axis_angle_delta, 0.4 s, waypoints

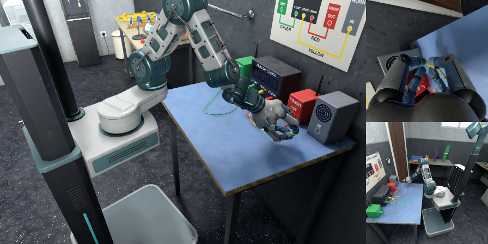R 505 -372 74, 63 -44 -64, 3 84 -54, 16, tips 0 -17 157, 18 0 158, 0 18 158, -17 0 157. Base. Camera -185 -718 614, 47 66 -58, 80 -60 -4

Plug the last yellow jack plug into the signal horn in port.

position: 2.5 -1.1 -0.3; rotation: 0.02 -0.01 1.00 17.2; gripper: 0.1; thumb: 0.0 0.0 0.0; index: -1.7 0.0 -0.9; middle: 0.0 -1.7 -0.8; ring: 0.0 0.0 0.0
base: 0.0 0.0 0.0
